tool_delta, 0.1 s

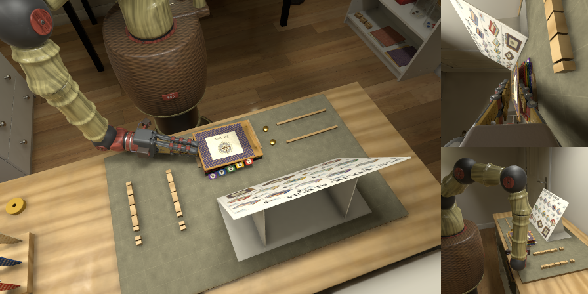R -123 763 456, 98 14 -10, -15 99 -6, 22. Base. Camera 831, -3 85 52, 100 4 0

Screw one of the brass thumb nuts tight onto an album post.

R499495496496492491500 B500500500
